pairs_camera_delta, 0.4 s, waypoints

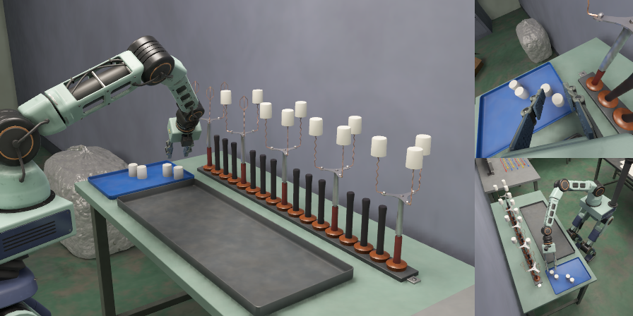R -201 -21 1938, -22 46 86, 94 -11 31, 46. Base. Camera 696, -2 -95 -32

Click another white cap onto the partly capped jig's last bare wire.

position x=+2 y=+53 z=+17 rotation rx=+0.4 ry=+0.4 rz=-0.1 | base forward=+0 left=+0 turn_left=+0.0
